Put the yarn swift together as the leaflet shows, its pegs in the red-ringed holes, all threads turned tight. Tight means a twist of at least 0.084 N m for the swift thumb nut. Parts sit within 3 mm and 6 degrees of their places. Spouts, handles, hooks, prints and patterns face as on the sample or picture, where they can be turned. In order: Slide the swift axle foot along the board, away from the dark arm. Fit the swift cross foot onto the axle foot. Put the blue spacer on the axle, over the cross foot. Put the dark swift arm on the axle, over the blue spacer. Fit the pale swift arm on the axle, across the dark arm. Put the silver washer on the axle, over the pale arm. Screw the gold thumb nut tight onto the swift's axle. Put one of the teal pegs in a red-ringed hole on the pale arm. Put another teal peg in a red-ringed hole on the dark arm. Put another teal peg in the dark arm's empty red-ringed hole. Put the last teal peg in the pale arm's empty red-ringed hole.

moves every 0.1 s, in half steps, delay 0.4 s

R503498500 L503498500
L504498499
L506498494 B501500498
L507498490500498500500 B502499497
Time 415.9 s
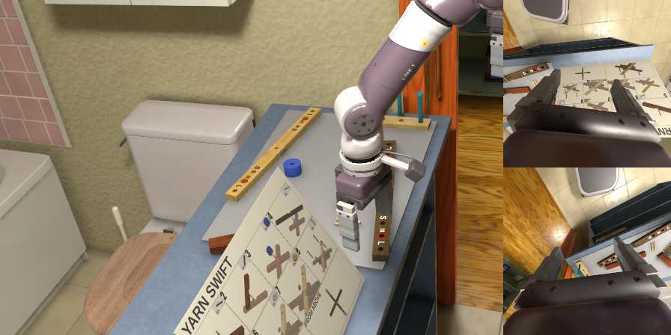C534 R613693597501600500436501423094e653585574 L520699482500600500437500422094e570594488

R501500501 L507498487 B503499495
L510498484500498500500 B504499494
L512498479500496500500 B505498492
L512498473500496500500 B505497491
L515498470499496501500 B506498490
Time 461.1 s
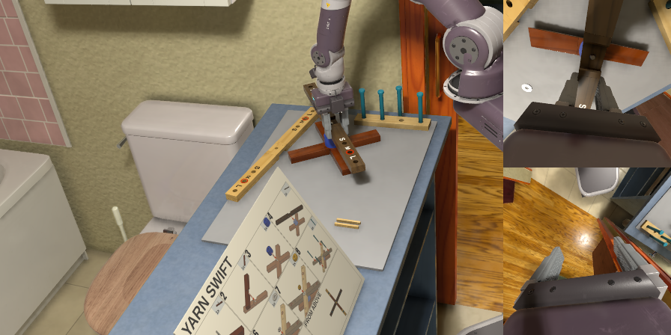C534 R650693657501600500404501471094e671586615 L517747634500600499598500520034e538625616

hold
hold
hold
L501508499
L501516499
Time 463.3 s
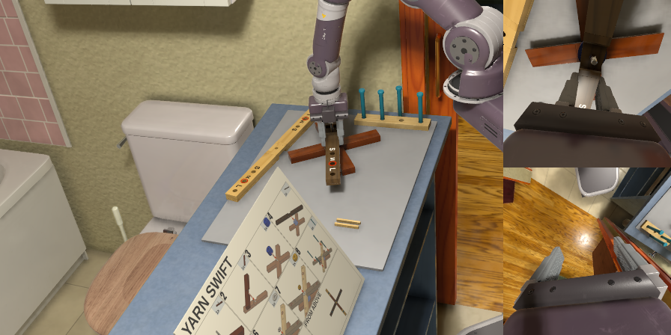C534 R650693657501600500404501471094e671586615 L513753634500600500600500492034e535631616

hold
hold
L503496500
L503486500
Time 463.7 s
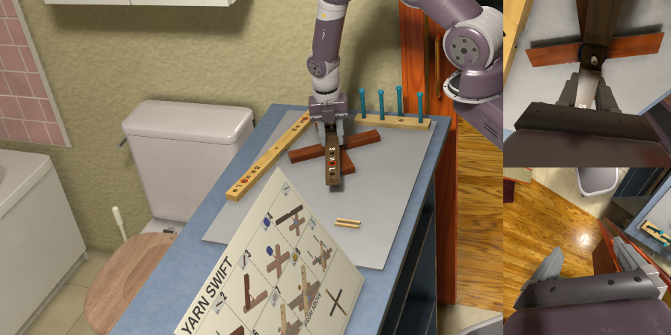C534 R650693657501600500404501471094e671586615 L513753633500600500600500492046e535631616

L501470499
L496448499
L486432500500502500500
L460432504500514500500
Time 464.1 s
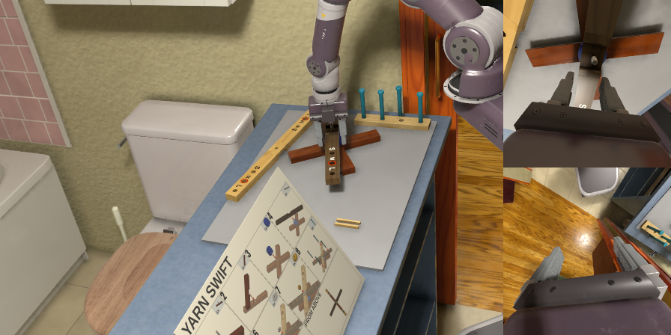C534 R650693657501600500404501471094e671586615 L513753634500600500600500492049e535631616

L435444507500526500503
L414460509500530500500
L404476510500530500500
L400494512500532500500
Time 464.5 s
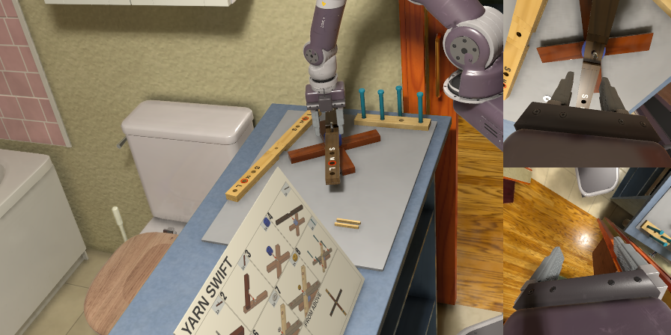C534 R650693657501600500404501471094e671586615 L512742634500600500600500491049e537623613

L403512512500532500500
L413530510501532501500
L425544509500530503500
L446560504500520503500
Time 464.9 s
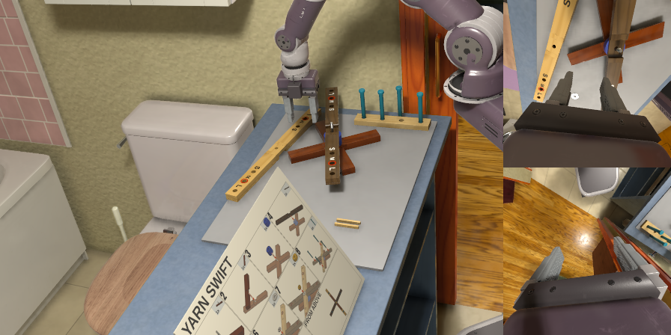C534 R650693657501600500404501471094e671586615 L494734636500600500595500470052e532624610

L468570502
L486566500
L499558501
L503542500
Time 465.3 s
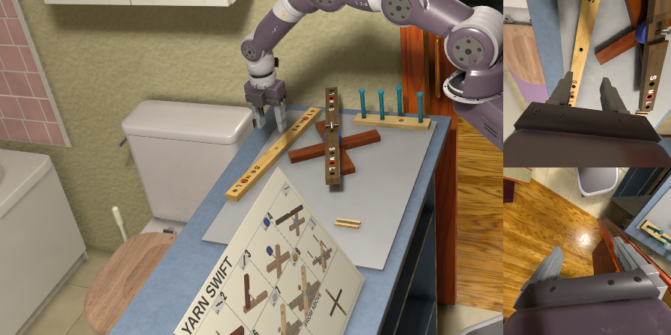C534 R650693657501600500404501471094e671586615 L474739638501600500585499448052e523641610

L504524499
L501510499
hold
hold
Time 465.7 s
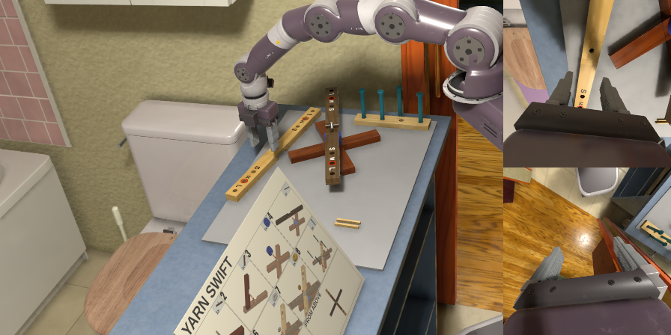C534 R650693657501600500404501471094e671586615 L469754639501600500584499445052e519657611

hold
hold
hold
hold
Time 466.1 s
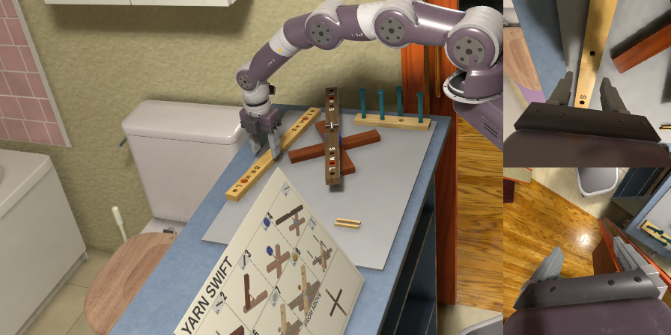C534 R650693657501600500404501471094e671586615 L469758639500600500584500445052e519660611

L504506499
L504514499
L504522499
L503528497
L501522499
L501514499
hold
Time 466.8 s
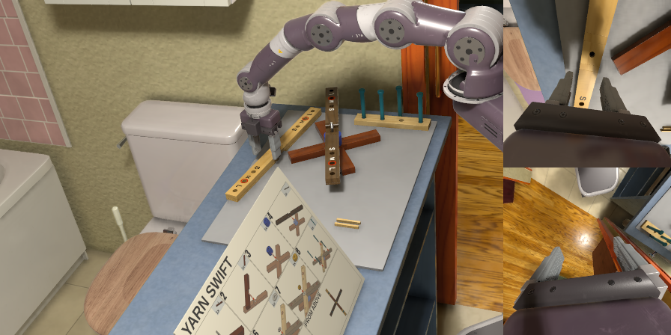C534 R650693657501600500404501471094e671586615 L470759639500600500584500445052e519662611

hold
hold
L503498500499500501487
hold
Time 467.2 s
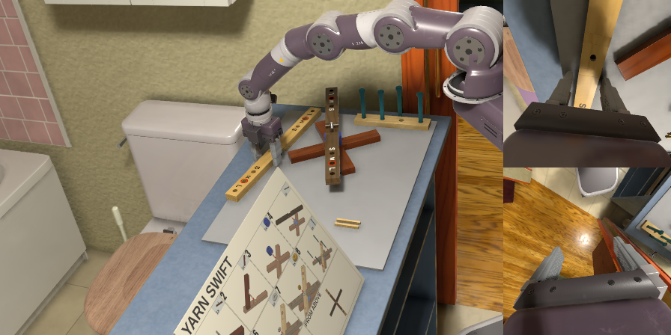C534 R650693657501600500404501471094e671586615 L470765638501600500584499445052e519667611

hold
hold
L503496497500502500461
hold
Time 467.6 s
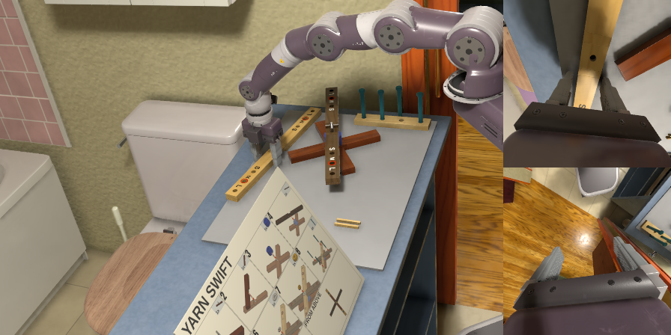C534 R650693657501600500404501471094e671586615 L470765638500600500584500446052e519667611

hold
hold
L501484499
L501468499
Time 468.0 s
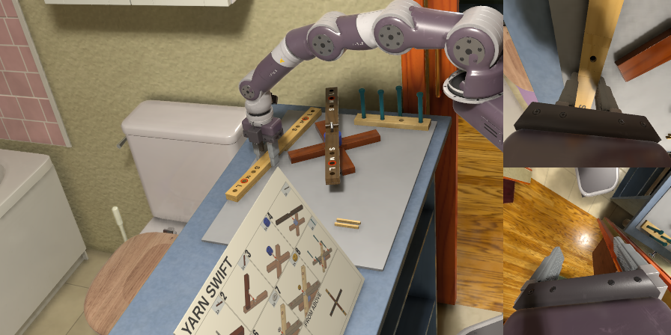C534 R650693657501600500404501471094e671586615 L470765639500600499584500445034e520667611

L503444500
L504422499501498499500
L504408499
L506406500501500499500
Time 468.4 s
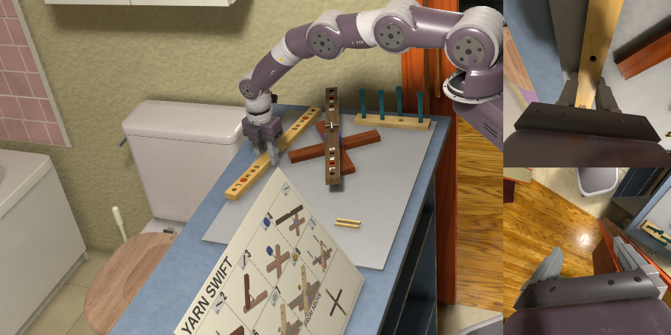C534 R649693657501600500404501471094e671586615 L470763639500600499583500445034e519666611

L511422500
L518440501500502500500
L524454504500516500500
L526464505500530500500
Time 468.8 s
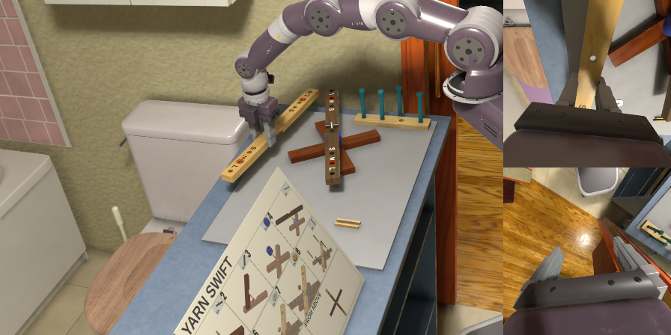C534 R650693657501600500404501471094e671586615 L470747639500600500584500445034e520652611

L531472505501534499500
L537476505501534499500
L538478506500534500500
L541482506499534499500
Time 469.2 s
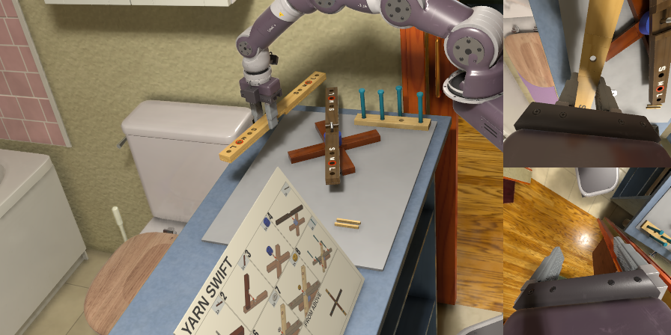C534 R650693657501600500404501471094e671586615 L473735639499600500578500438034e523639610

L543488508499534499500
L543492508500534500500
L541496506501536499500
L541500506501536499500
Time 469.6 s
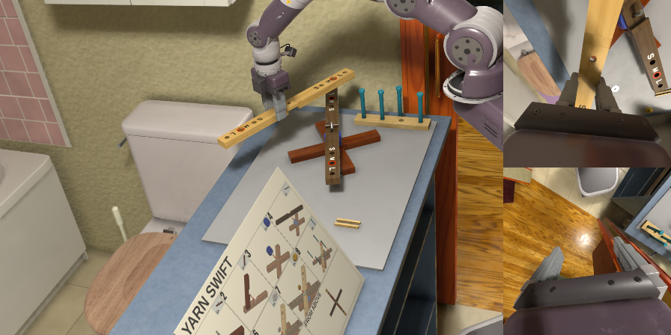C534 R650693657501600500404501471094e671586615 L481731641499600500559500419034e527632611

L541506506500534500500
L541508506500534500500
L541512506500534497500
L540516508500534497500
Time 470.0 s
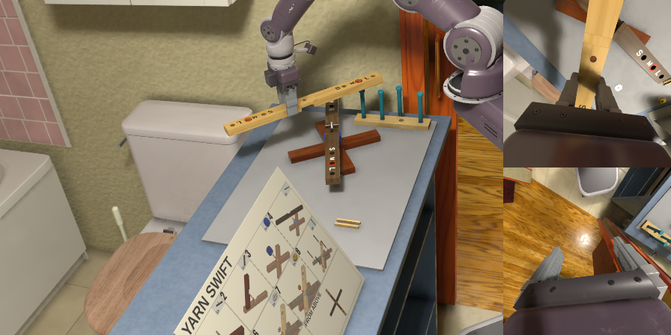C534 R650693657501600500404501471094e671586615 L490730643500600500534500406034e532627613

L534520505501532499500
L527524504500526500500
L521530501500514500500
L514536500
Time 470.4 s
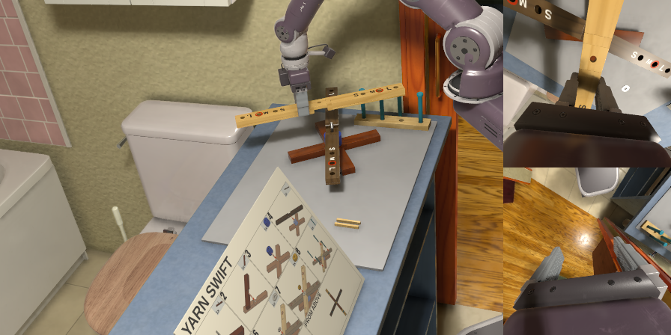C534 R650693657501600500404501471094e671586615 L498733645500600500508500400034e535625615

L508530500
L504518499
L501506499
hold
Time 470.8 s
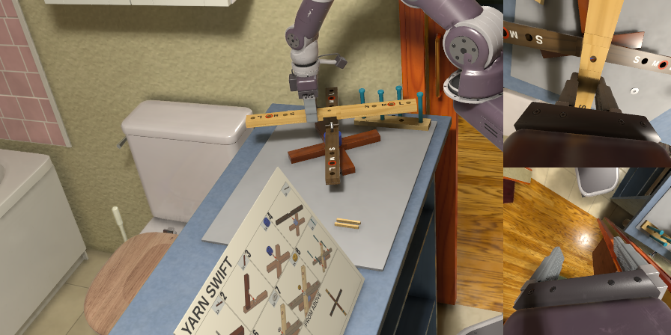C534 R650693657501600500404501471094e671586615 L503740646500600500492500400034e536627617

L504496499
L504496499500502500500
hold
hold
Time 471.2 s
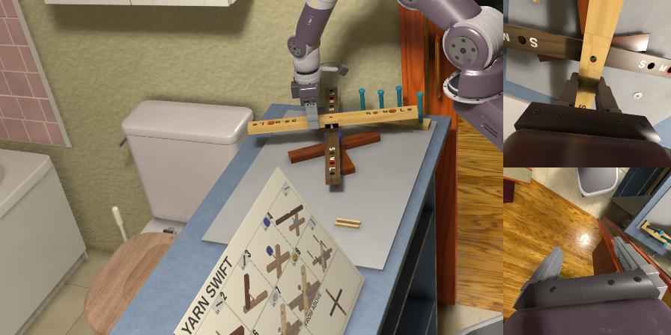C534 R650693657501600500404501471094e671586615 L503744646500600500492500400034e535631618

hold
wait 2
L501502499
L501508499
L501512499
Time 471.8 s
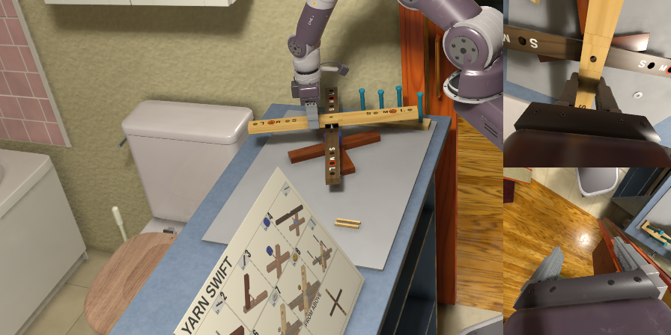C534 R650693657501600500404501471094e671586615 L503744646500600500492500400034e535631618

L501514499
L501516499
L501514499
L504512499
L504508499
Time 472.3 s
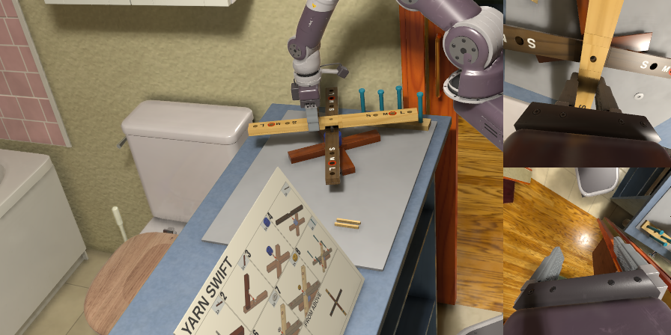C534 R650693657501600500404501471094e671586615 L503746646500600500492500400034e535633619

hold
hold
hold
L503504497
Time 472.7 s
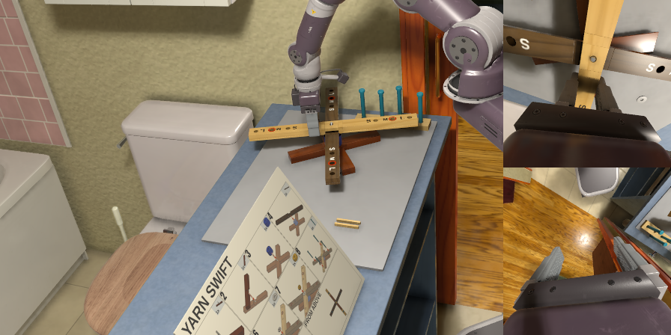C534 R650693657501600500404501471094e671586615 L503750646500600500492500400034e534636620

L503512497500496500500
L501510493500484500500
L503502489500474500500
L503498486500468500500
L504498484500468500500
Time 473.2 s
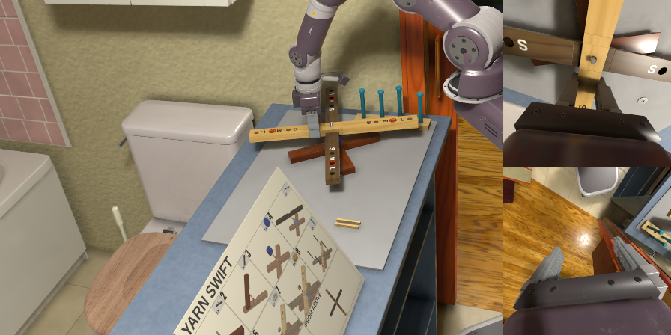C534 R650693657501600500404501471094e671586615 L503751646500600500492500400034e534637620

L504498487500474500500
L505498491499482499500
L504498496
hold
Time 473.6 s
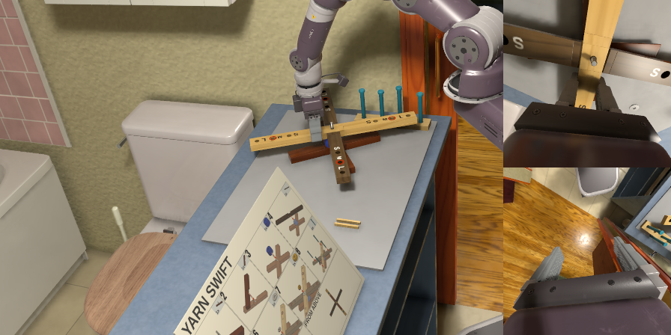C534 R650693657501600500404501471094e671586615 L503753644500600500509500400034e533637619

hold
L501500499501500501514
hold
L501500499500500500500
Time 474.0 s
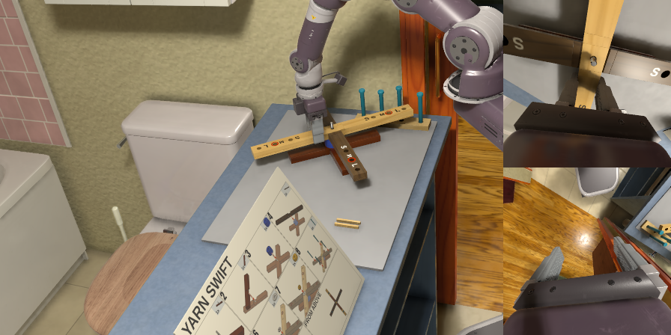C534 R650693657501600500404501471094e671586615 L504753642500600499524499403034e533637618

hold
L501490499
L504476499
L501460496
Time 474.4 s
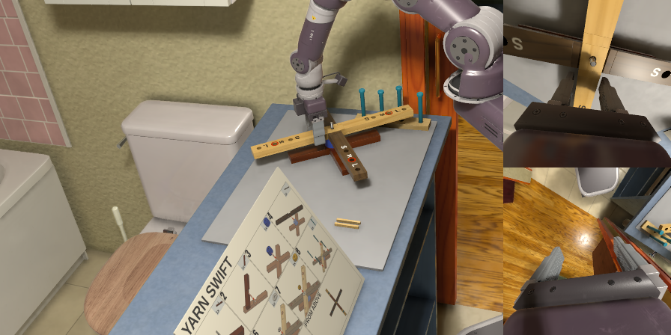C534 R650693657501600500404501471094e671586615 L504753642500600500524500403048e533637618

L498446487
L487448471500498500500
L474466450500494500500
L463484429500492500500
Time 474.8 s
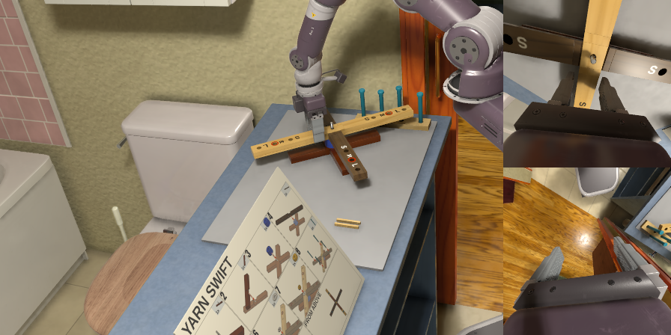C534 R650693657501600500404501471094e671586615 L504750642500600500523500403048e533635618

L456494413500492500500
L451498406499492499500
L450498405499492499500
L453506410499492501497
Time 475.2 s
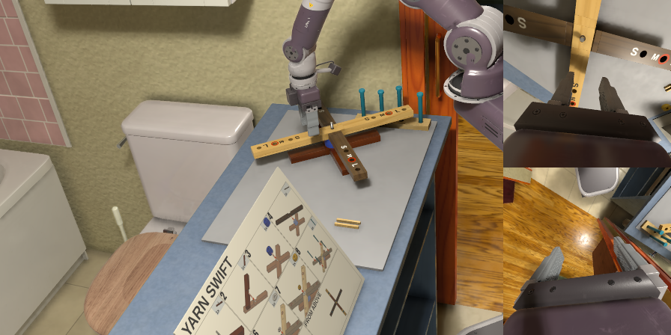C534 R650693657501600500404501471094e671586615 L499741634500600500526500403048e533627612

L460518420499490501500
L469532437499492501500
L479548455
L488556472
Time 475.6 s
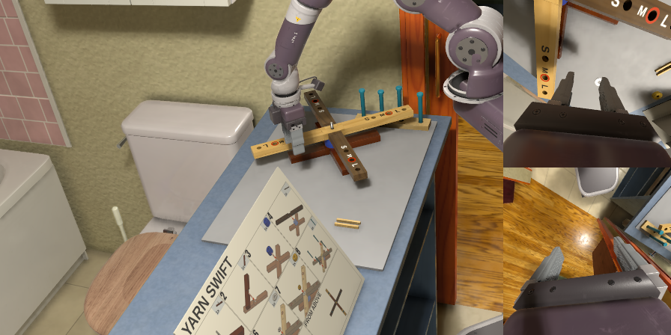C534 R650693657501600500404501471094e671586615 L488741614501600500532500405048e526627600

L496556487
L499546496
L501532499
L501516499
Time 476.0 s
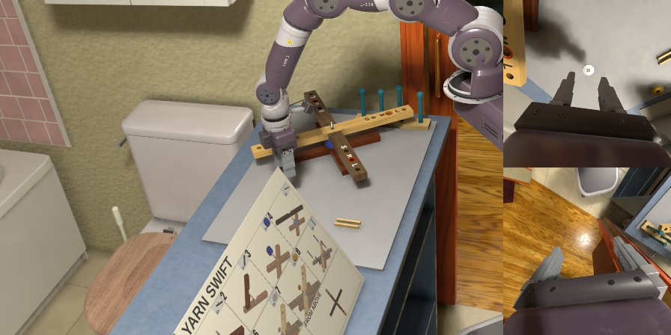C534 R650693657501600500404501471094e671586615 L482750602501600500536500407045e520633592

hold
hold
L504498499
hold
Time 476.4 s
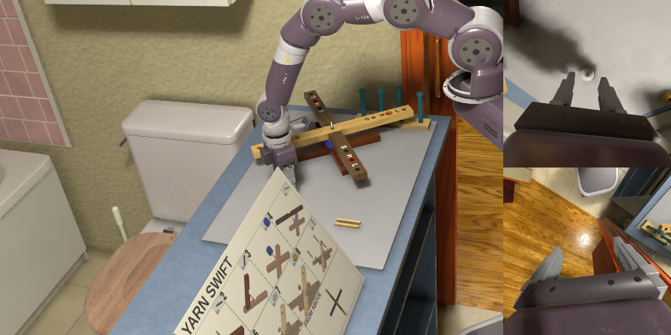C534 R650693657501600500404501471094e671586615 L481759601501600500536499407045e517642592

hold
hold
hold
hold
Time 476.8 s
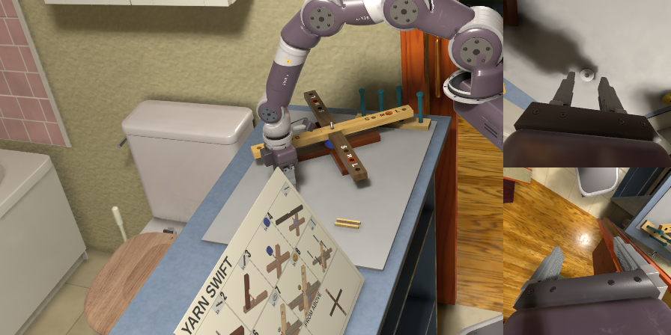C534 R650693657501600500404501471094e671586615 L481760601500600500536500407045e517643592

L501504501
L500512500
L501518499
L501522499
L503518500
L503510500
L503504500
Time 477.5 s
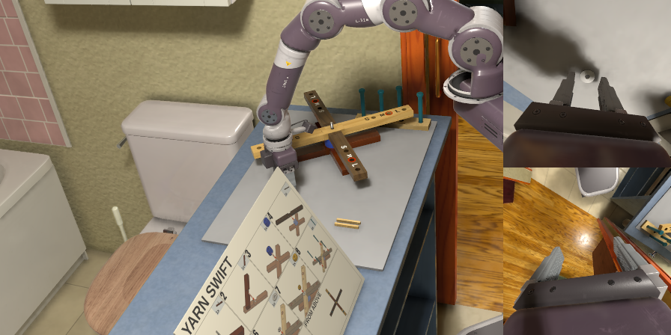C534 R650693657501600500404501471094e671586615 L481762601500600500536500407045e517644592

L501500499
hold
L501498499500500500489
hold
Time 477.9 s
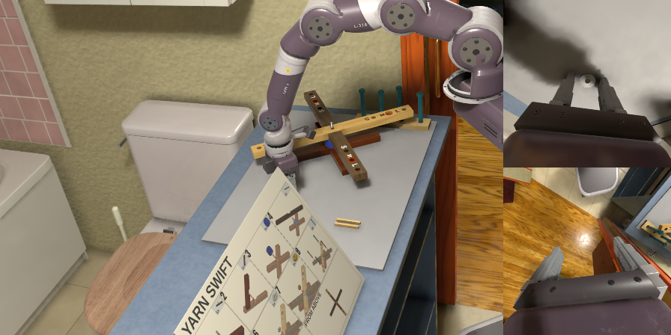C534 R650693657501600500404501471094e671586615 L481766601501600500536500407045e516648592

hold
hold
L501498499501498501466
hold
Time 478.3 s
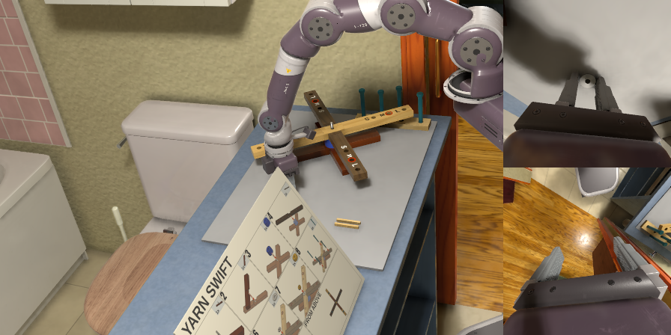C534 R650693657501600500404501471094e671586615 L481766601500600500536500407034e516648592

L503498497500500500500
hold
L503498500
hold
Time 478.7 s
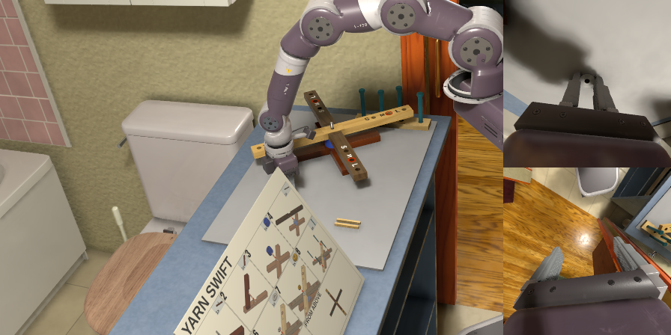C534 R650693657501600500404501471094e671586615 L481766601500600500537500407027e516648592

hold
L503486500
L503470500
L510450507
L516434518
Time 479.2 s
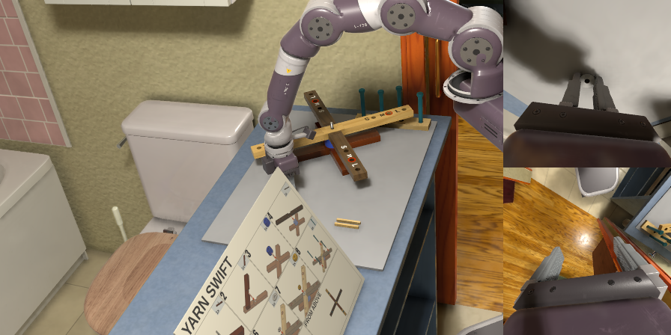C534 R650693657501600500404501471094e671586615 L481766601500600500537500407027e516648592

L529436533
L542446552
L552458567
L562468577
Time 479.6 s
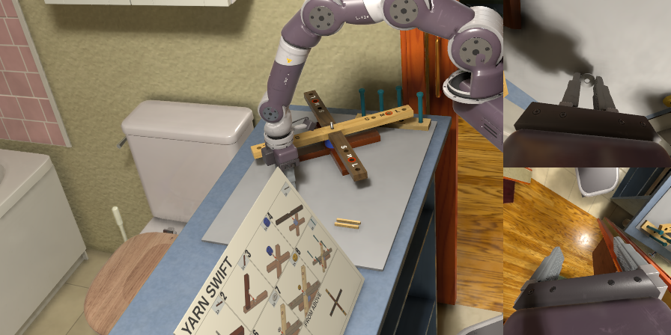C534 R649693657501600500404501471094e671586615 L482758602500600500537500407027e517643592

L567472581
L567474584
L565474582
L564474578
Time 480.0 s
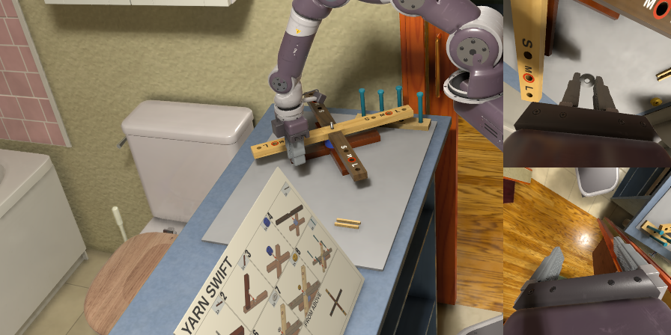C534 R650693657501600500404501471094e671586615 L491747615500600500537500407027e524631599

L558476570
L548482557
L533496540
L520508525
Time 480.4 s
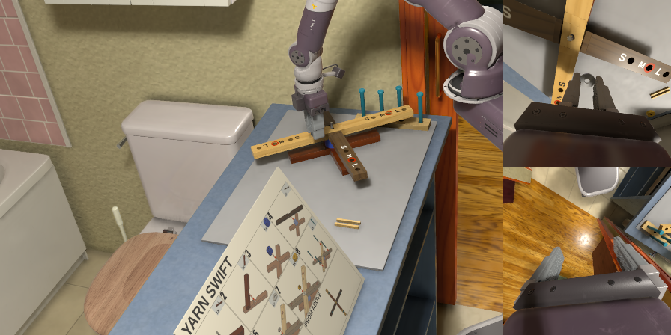C534 R650693657501600500404501471094e671586615 L505742633500600500537500407027e534626610

L510516513
L503516503500500500500
L501510499
hold
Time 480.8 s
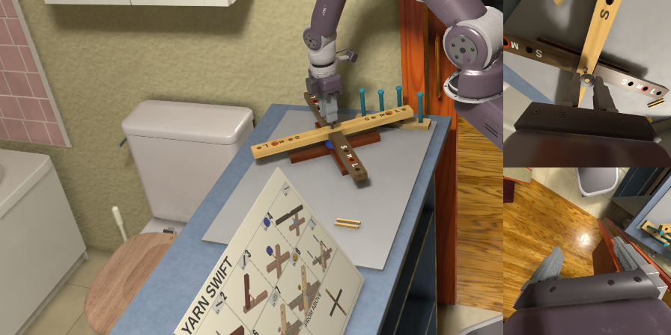C534 R650693657501600500404501471094e671586615 L514740644500600500537500407027e541623617

hold
hold
hold
hold
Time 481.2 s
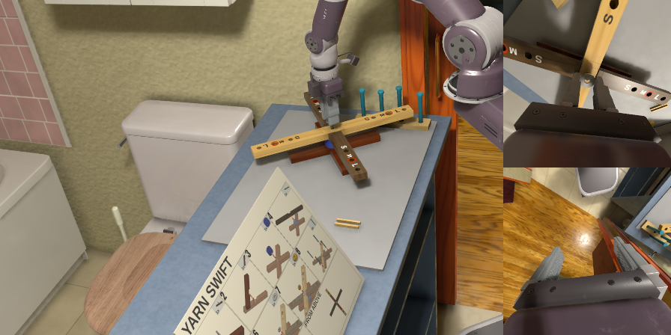C534 R650693657501600500404501471094e671586615 L514743645500600500537500407027e541626619

hold
L501504499
L501512499
L501518499
L501518499
L501516499
L503512497
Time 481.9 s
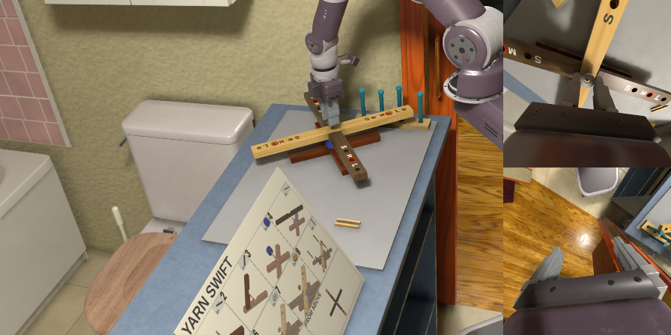C534 R650693657501600500404501471094e671586615 L514744645500600500537500407027e541627619

L503506497
hold
hold
hold
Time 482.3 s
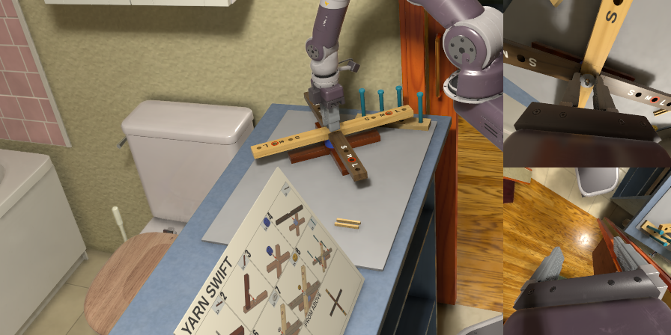C534 R650693657501600500404501471094e671586615 L514748645500600500537500407027e540630620

L503498500500500500516
hold
L501498499
hold
L501490499
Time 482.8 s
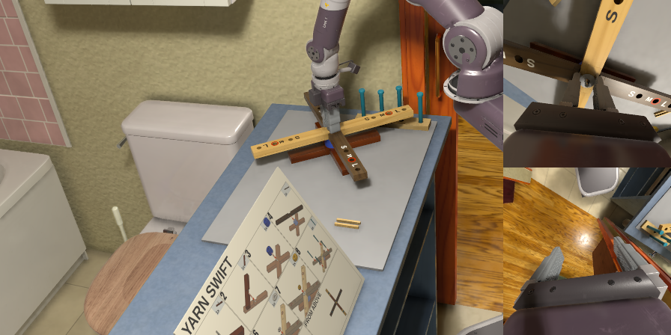C534 R650693657501600500404501471094e671586615 L514749645500600500537500407027e539631620

L501480499
L501460499
L503436497
L501422490
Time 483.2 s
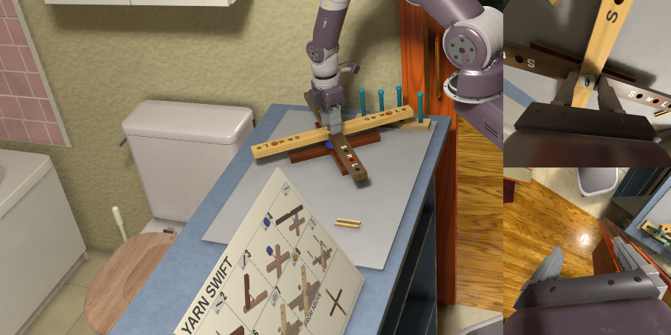C534 R650693657501600500404501471094e671586615 L514749645500600500537500407043e539631620

L498422479
L492434462500496500500
L489452445500486500500
L486470425499478499500
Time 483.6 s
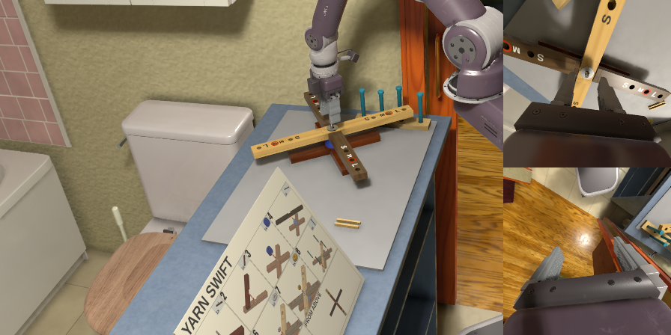C534 R650693657501600500404501471094e671586615 L514738644500600500537500407043e542624618

L481486410499476499500
L481494401499474499500
Re501500499 L481498399499474501500e478484448
L480498397499476501500
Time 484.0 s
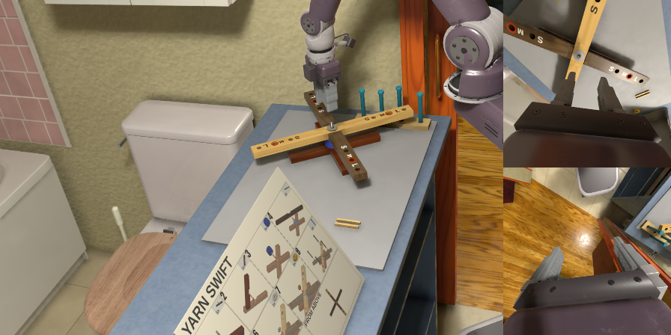C534 R650693657501600500404501471094e671586615 L512726635500600501543501410043e544613610

L481500396497476500500
L481500396497476500500
L480498397499476501500
L480498397499476501503
